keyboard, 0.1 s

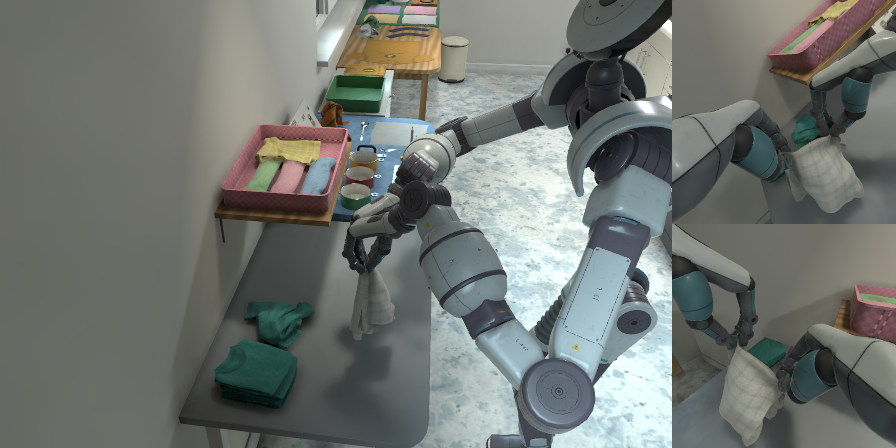R 76 892 1184, -6 86 -50, -99 -11 -7, 0, tips 21 54 151, 30 70 155, 6 65 153. L 64 839 1077, -8 100 -1, 92 7 -39, 0, tips 22 -52 151, 28 -70 154, 6 -66 153. Base. Camera 1892, -1 56 83, 100 1 0

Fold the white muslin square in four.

R> d1 s1 i1 L> d1 f1 s1
